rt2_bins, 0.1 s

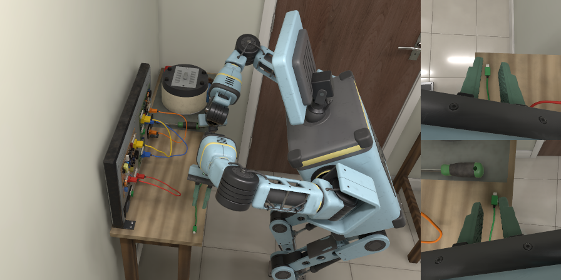R 488 -247 110, 16 -58 -80, -96 -27 0, 24. L 479 192 143, 11 59 -80, 98 -18 0, 24. Base. Camera 446 1060 1248, 2 -73 -68, -99 -9 7

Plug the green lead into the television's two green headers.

0 129 123 120 128 128 118 200 129 128 113 128 128 139 200 128 128 128
